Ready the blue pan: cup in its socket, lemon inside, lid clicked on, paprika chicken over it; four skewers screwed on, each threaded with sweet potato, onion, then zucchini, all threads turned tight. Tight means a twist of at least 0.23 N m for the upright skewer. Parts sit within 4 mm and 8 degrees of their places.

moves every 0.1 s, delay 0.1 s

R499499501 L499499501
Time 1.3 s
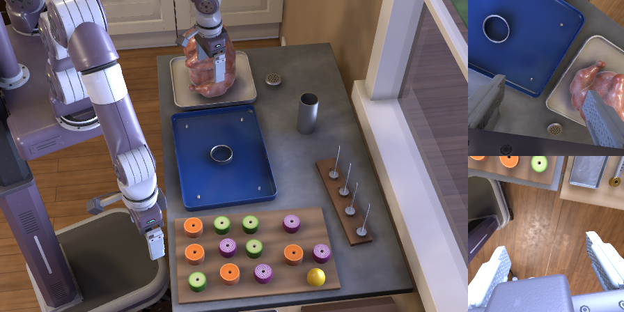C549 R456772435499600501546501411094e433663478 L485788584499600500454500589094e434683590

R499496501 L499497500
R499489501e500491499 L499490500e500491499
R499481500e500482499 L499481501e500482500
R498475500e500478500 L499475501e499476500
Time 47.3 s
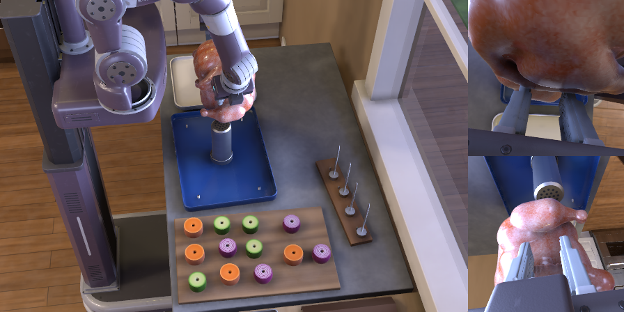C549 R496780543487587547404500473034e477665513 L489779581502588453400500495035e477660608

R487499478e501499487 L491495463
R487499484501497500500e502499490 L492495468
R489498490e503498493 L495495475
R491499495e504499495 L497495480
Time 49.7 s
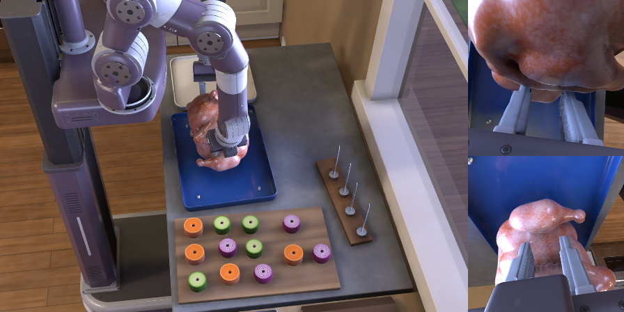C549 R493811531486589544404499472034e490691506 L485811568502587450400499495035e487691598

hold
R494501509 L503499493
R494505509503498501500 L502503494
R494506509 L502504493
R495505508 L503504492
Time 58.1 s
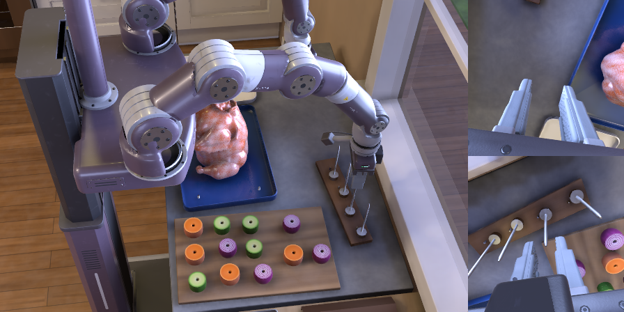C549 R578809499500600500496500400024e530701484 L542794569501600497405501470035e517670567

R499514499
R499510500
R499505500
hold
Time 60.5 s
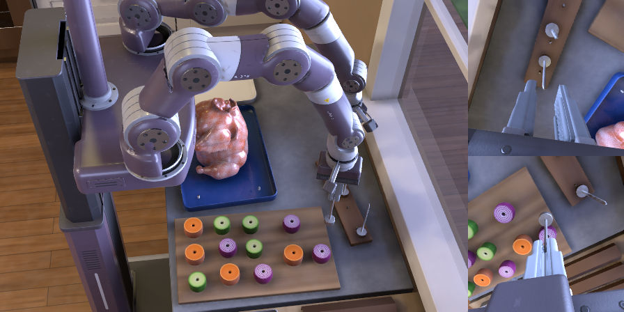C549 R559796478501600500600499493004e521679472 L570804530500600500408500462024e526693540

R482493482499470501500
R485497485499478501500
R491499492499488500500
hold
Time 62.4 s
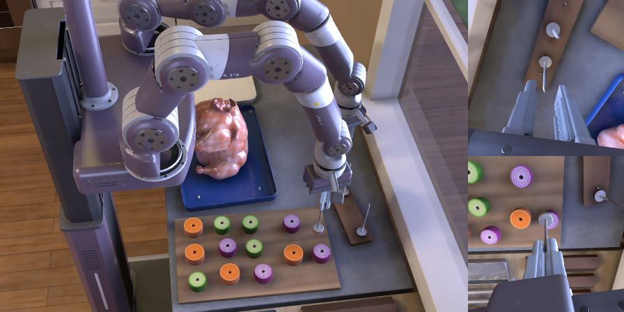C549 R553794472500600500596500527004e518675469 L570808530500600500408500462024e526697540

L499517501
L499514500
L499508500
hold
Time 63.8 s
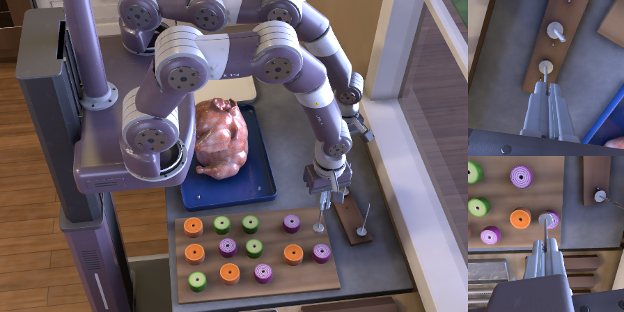C549 R552794473500600500596500528004e518675470 L570813530500600500408500462004e527700540

R473509531500477500500 L482467514500493500500
R469510537500469499500 L468472526500487500500
R467510538500466500500 L457482536500482501500
R468509537500465500500 L451491541500478501500
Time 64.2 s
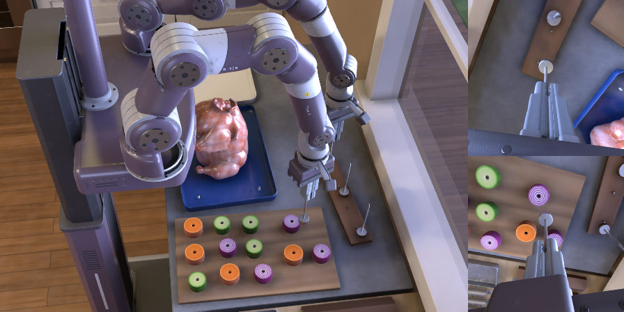C549 R541798486500600499579500561004e514676480 L562801538501600500414501450004e523683546

R471508536501465500500 L449498542500476501500
R471508535501464500500 L449501541500475501500
R470509535500464501500 L450504541500474501500
R470509535500466501500 L452506539500475501500
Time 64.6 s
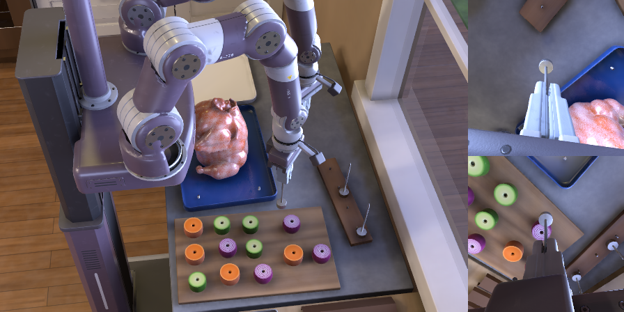C549 R529802501500600499538500592004e509679493 L541800555501600499436500423004e521675558

R476507527501475500500 L462506531500481501500
R484505517501485500500 L473505521500487500500
R489504511501490500500 L478505515500491500500
R490504511501491500500 L480505513499492500500
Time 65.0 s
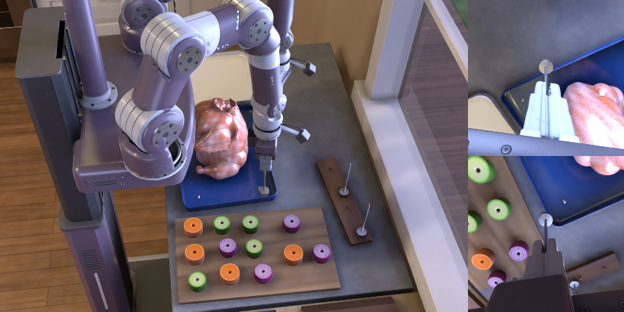C549 R520806511500600499506501600004e505681500 L527803567501600500458500409004e520676567

R489504511500490500500 L481504514500491500500
R489505512500491500500 L476507519500489500500
R490507512500492500500 L468512526500487500500
R492506509500494500500 L468514525500488500500
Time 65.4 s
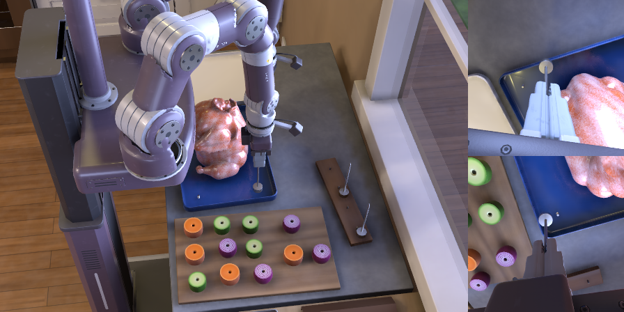C549 R516808516500600500493500600004e503683505 L517806575501600499472499404004e518679578

L477512518501492501500
L487507510501496501500
L495502502e426505474
Le427502470
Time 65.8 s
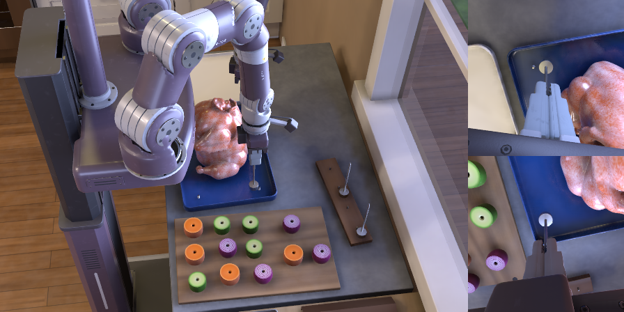C549 R515809518500600499489501599004e502684505 L509810582500600499482499402004e517683585

Le427502469
Le427502470
Le427502470
Le427502470
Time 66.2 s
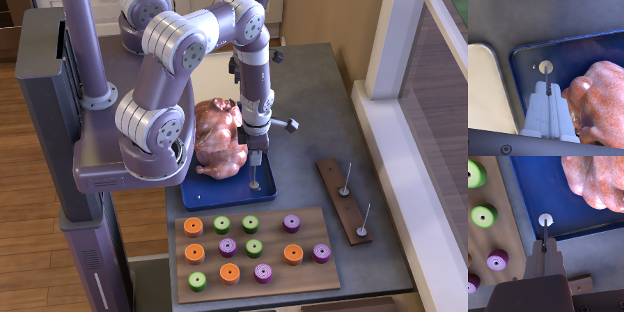C549 R515809518500600500489500599004e502684505 L509810582500600499482499402004e517683585

Le427502469
Le427502469
Le427502469
R500500497 Le427502470
Le427502470
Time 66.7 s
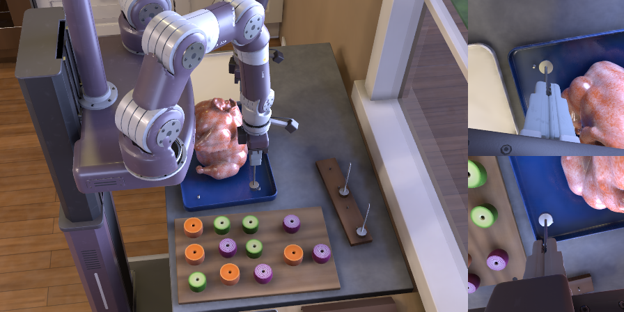C549 R515809517500600500489500599004e502684505 L509810582500600499482499402004e517683585

Le427502470
Le427502470
Le427502470
Le427502470
Le427502470
Le427502470
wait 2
R503501504501500500500 L496501506
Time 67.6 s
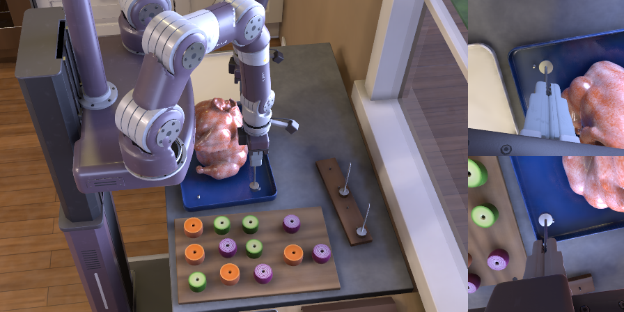C549 R515810517500600500489500599004e502684505 L509810582500600499482499402004e517684585

R508503509 L493502513501500500500
R508505509 L493504515
R505505506 L494505512
R502505502 L496505506
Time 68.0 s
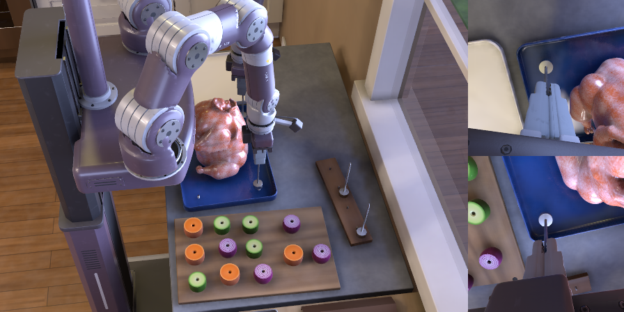C549 R518812521500600500489500599004e504687507 L507812587500600500482500402004e515686592

R500505499 L498504501
R500505498 L499504498
R499504499 L500505498
hold
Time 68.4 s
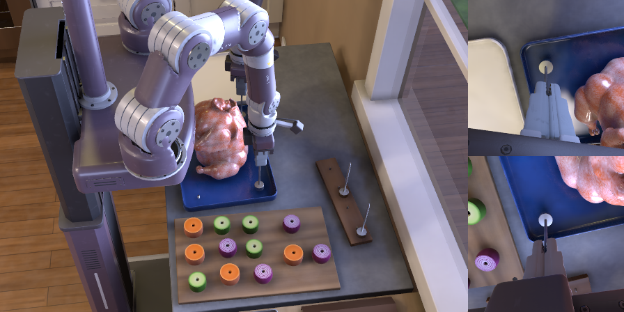C549 R518814521500600500489500599004e505689507 L507813588500600501482501402004e515687592

hold
hold
hold
L499505499
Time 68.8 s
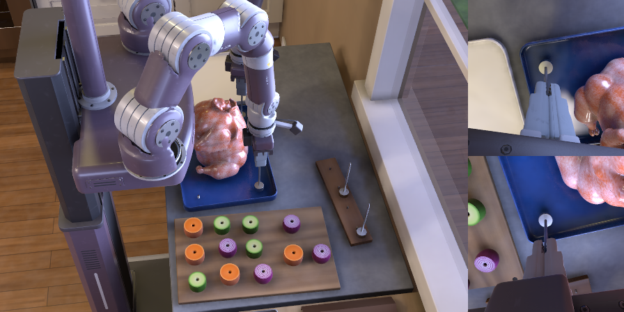C549 R518814521500600500489500599004e505689507 L507813588500600500482500402004e515687592

R500499501
hold
hold
hold
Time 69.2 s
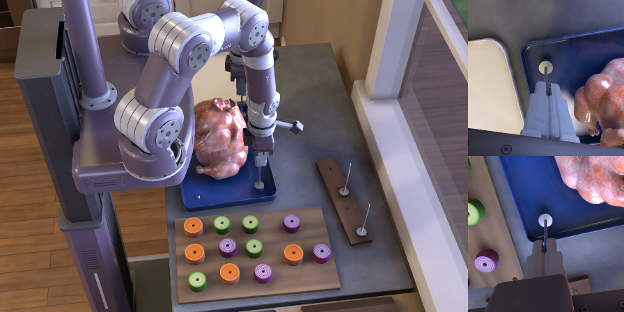C549 R518814521500600500489500599004e505690507 L507813588500600501482501402004e515687592

hold
L499504499
L499503499
L498502499
L499502500
hold
L500501498
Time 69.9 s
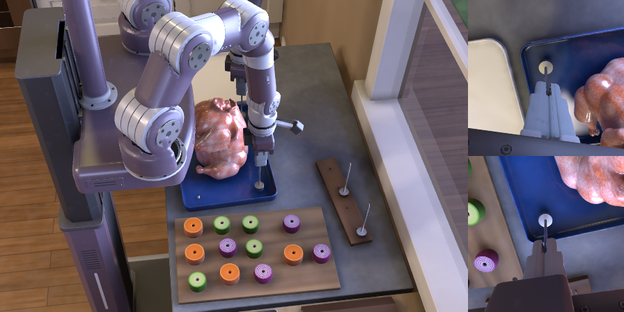C549 R519814521500600500489500599004e505689507 L507814588500600500482500402004e515687593

hold
L500501497
L499502497
L498502498
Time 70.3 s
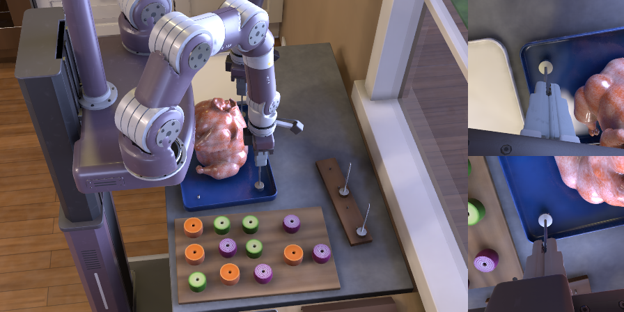C549 R518814521500600500489500599004e505689507 L507813588500600501482501402004e516687592

L497501498
L497501499
hold
L498502500
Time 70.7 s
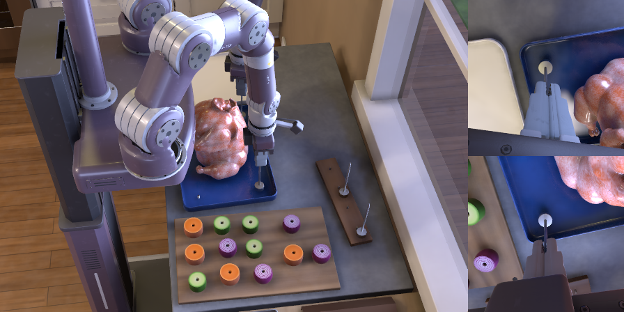C549 R519814521500600500489500599004e505689507 L507814588501600500482501402004e515687592

L497502500
hold
L499501500
hold
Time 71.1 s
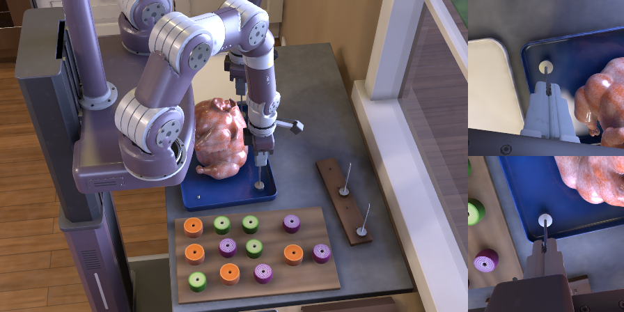C549 R518814521500600500489500599004e505689507 L506814588501600500482500402004e515687593

L501502500
L501502499
hold
L502501498
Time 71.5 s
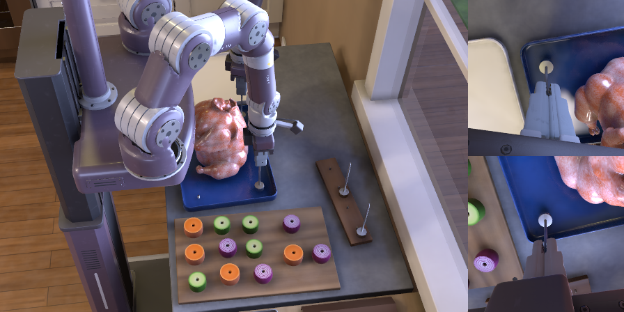C549 R518814521500600500489500599004e505689507 L507814588500600500482500402004e515687593

hold
L502502499
L501502498
L500501497
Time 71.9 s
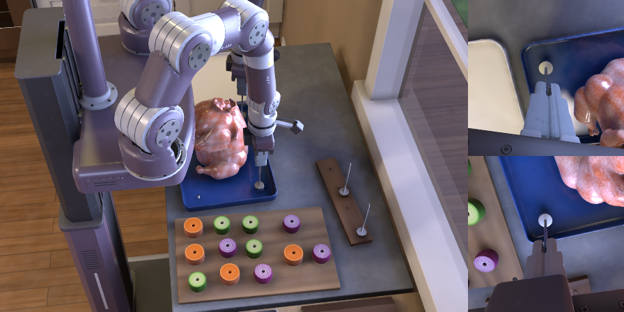C549 R518814521500600500489500599004e505689507 L507814588499600500482500402004e516687592

L498501498
L498501498
L497501497
L497502497
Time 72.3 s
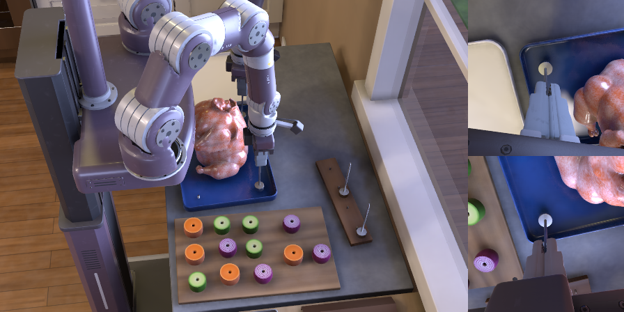C549 R518814521500600500489500599004e505689507 L507814588500600501482501402004e516687591

L496502497
L495501497
hold
L496502499
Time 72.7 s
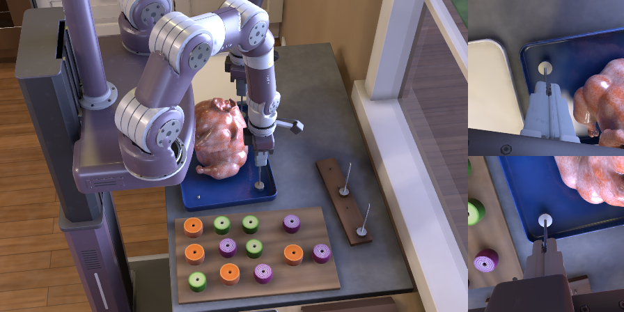C549 R519814521500600500489500599004e505689507 L506814587501600501482501402004e516687592

hold
L497501500
L497501500
L497502500
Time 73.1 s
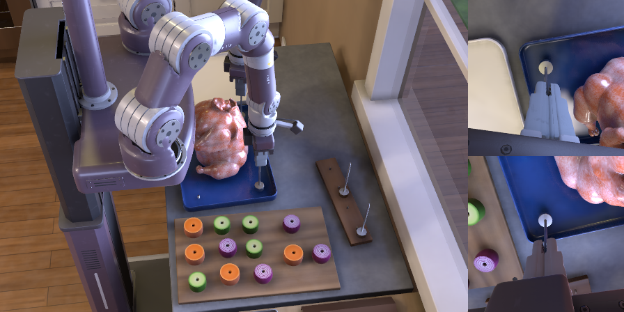C549 R518814521500600500489500599004e505689507 L506814587501600500482500402004e515687593

L498502500
L499502500
L499501501
L500501501
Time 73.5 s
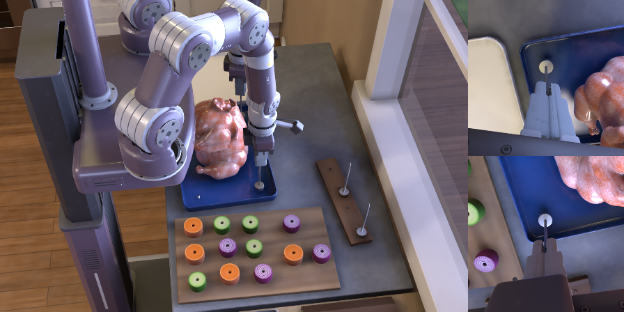C549 R518814521500600500489500599004e505689507 L506814588501600500482500402004e515687593

L501502501
L501502501
L502502501
L502501501
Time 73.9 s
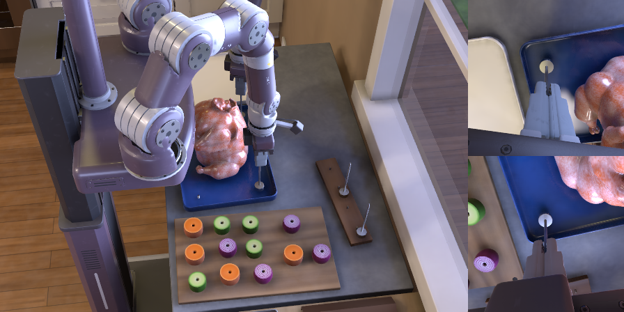C549 R518814521500600500489500599004e505689507 L506814588500600499482499402004e515687593

L503501501
L502502500
hold
L502501498
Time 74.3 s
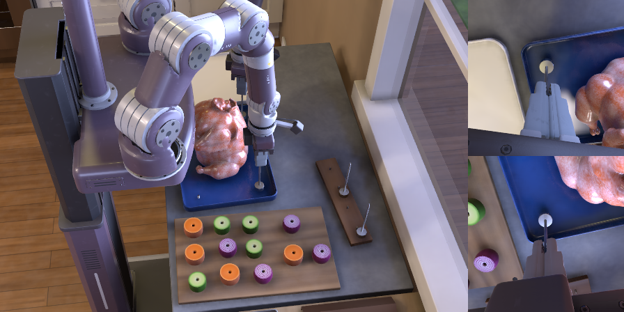C549 R518814521500600500489500599004e505689507 L507814589499600499482499402004e515687593

hold
hold
L500502499
L501501498
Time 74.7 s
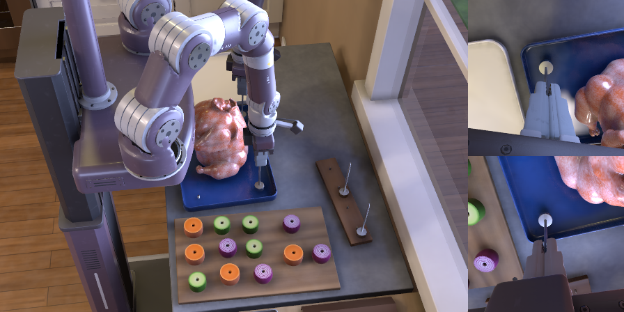C549 R518814521500600500489500599004e505689507 L507814588499600500482500402004e515687592

L500501497
hold
L499502497
L499502497
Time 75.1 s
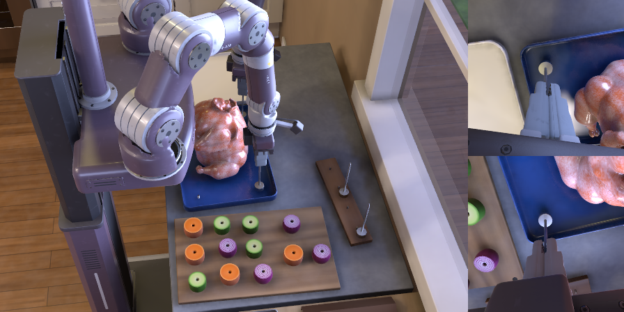C549 R519814521500600500489500599004e505689507 L508814588500600501482501402004e516687591

L498501496
L497501496
hold
L499500499
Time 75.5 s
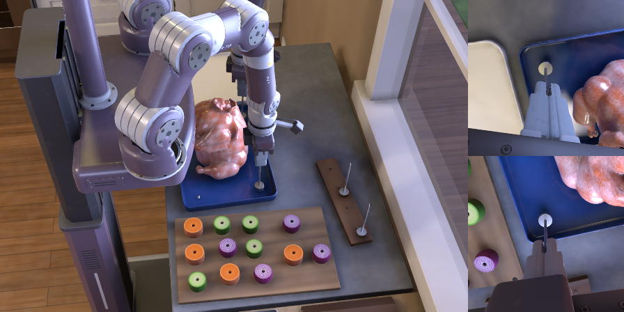C549 R519814521500600500489500599004e505689507 L507814587501600501482501402004e516687591

L499501499
hold
L499500499
L499501499500500500500
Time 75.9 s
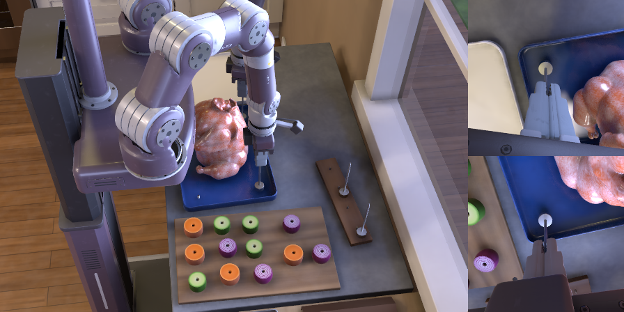C549 R519814521500600500489500599004e505689507 L507815587501600500482500402004e516688591

L499502499500500499500
hold
L500501499
L500501498
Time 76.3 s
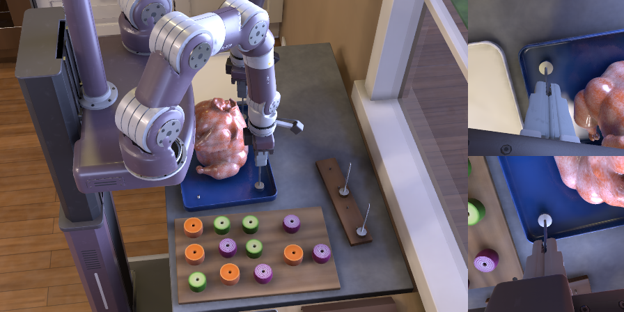C549 R518814521500600499489501599004e505689508 L508816587501600500482500402004e516689592

L500502498500500499500
L500503499
hold
L499502499499500500500
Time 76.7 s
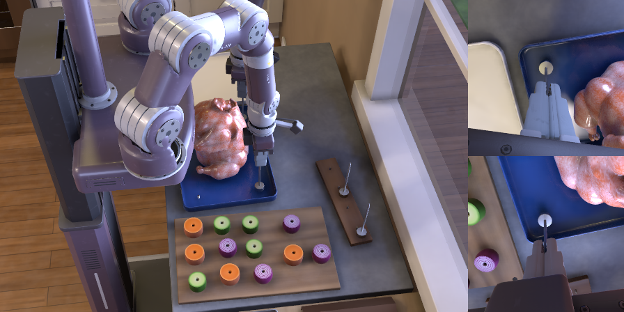C549 R518814521500600500489500599004e505689508 L508816587501600500482500402004e516689592

hold
hold
hold
R499499499500500500500 L499499499500500500500
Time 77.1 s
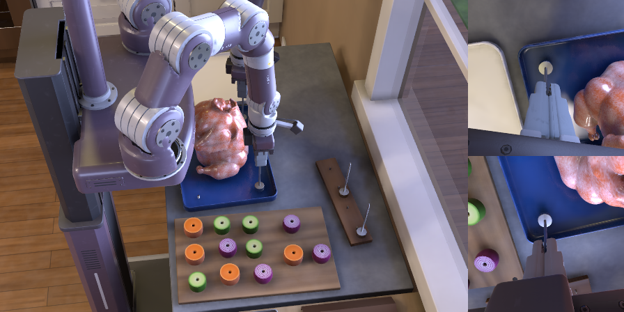C549 R518814521500600500489500599004e505689507 L508816587501600499482500402004e516689593

hold
hold
hold
hold
hold
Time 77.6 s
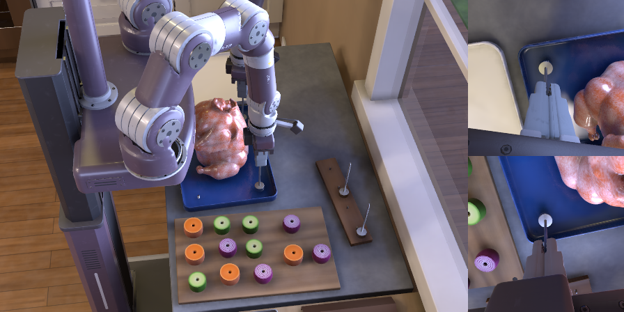C549 R519814521500600499489501599004e505689507 L508816587501600499482500402004e516689593

R499500500
L499500499
R499501499
R499500499501508500500 L499500499500509500500
R499500500501530500500 L499500499501530500500
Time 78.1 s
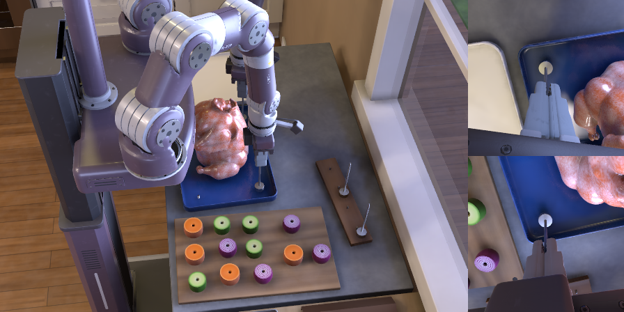C549 R518815521500600499490501600004e505690508 L508816587501600499481500402004e516689593

R499500500501548500500 L499500499501547500500
R499500500501554500500 L499500499501554500500
R499500500501555500500 L499500499501556500500
R499500501501556500500 L499500499501557499500
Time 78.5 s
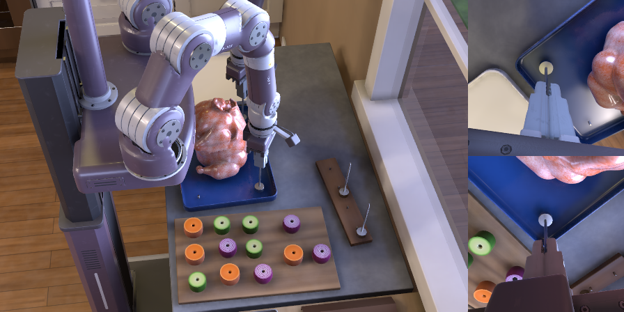C549 R519815521500600499555500584004e505690508 L508816587501600499424500435004e515689593

R499500501501556501500 L500500499501557499500
R499501501501556501500 L500500499502557499500
R499500501501555500500 L500500499502556499500
R499500501501556500500 L500500499501556499500
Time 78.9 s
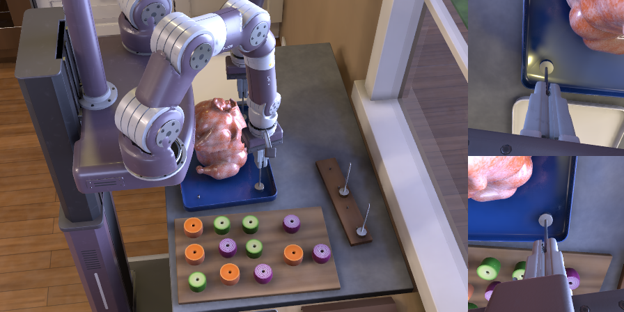C549 R519815521500600499599500516004e506690508 L507816587501600499401501513004e515689592

R499500501501555500500 L500500499501555499500
R499500501501556500500 L500500499501556498500
R499500501501556500500 L500500499501556498500
R499500501501556500500 L500499499501556499500
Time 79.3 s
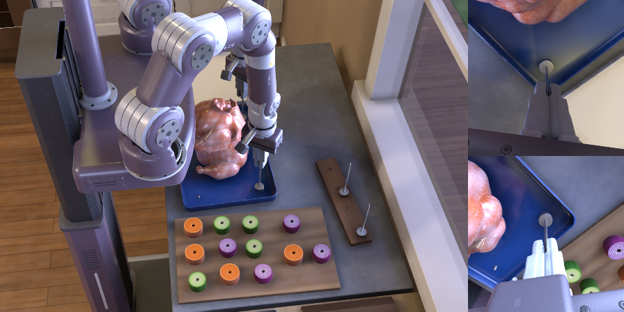C549 R518815521500600500579500438004e506690509 L507816587501600499442501581004e515689592

R499500501501555500500 L500499499501556499500
R499500501501555500500 L499500499500556499500
R499500501501556500500 L499500499500556499500
R499500501501555500500 L500500499501555499500
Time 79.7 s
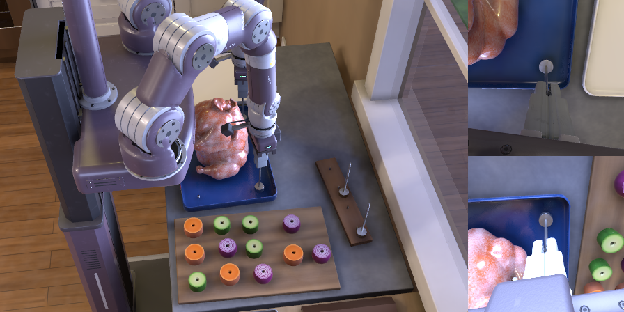C549 R518815521500600500508500400004e507689509 L507816587501600500521500598004e515689592

R499499501501556500500 L500500499501556499500
R499499501501556500500 L499500499501556499500
R499500501501556500500 L499500499501556499500
R499500501501556500500 L500500499501556499500
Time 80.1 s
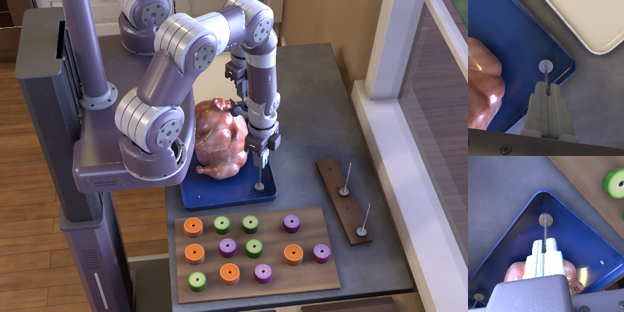C549 R519815521500600499432499426004e507689510 L507816587501600499586500551004e514689592

R499501501501556500500 L500500499501556499500
R499500501501556500500 L500499499501556498500
R499500501501547500500 L500499499501548498500
R499500501501526500500 L500499499501526498500
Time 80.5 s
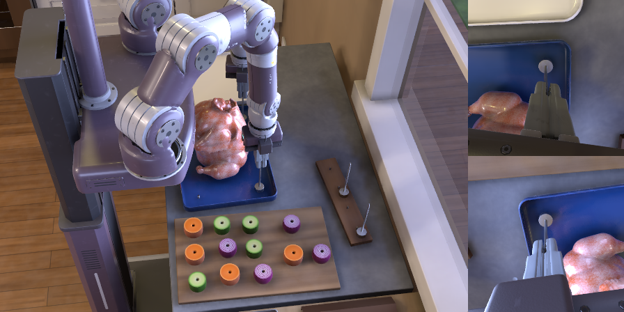C549 R519815521500600499400500498003e508689511 L507816587500600499596499473004e514689592

hold
hold
R499500501500500500513e497502498 L500499499500500499512e501500500
hold
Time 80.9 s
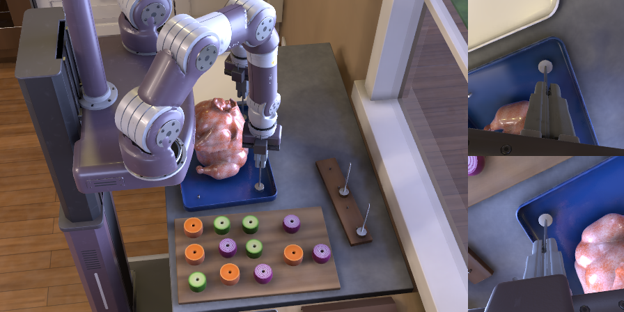C549 R519815521500600500401500513006e508689510 L507816587500600499592499460004e514689591

hold
L499499499500500499500
R499500498500498500500 L499499499500499499500
R499499498500481499500 L499500499500482500500
